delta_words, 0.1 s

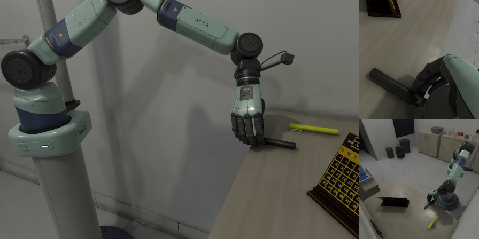R 200 305 585, 26 96 -1, -40 10 -91, 30, tips 14 24 124, 21 68 125, 4 69 125, -12 69 122, -28 71 109. Camera 326, -2 39 92, 100 4 0

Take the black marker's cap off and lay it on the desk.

R left 21 down 2 away 12 tipaway 1 cw 2 tipright 2 open 1t500500500i500500500m500500500r500500500l500500500
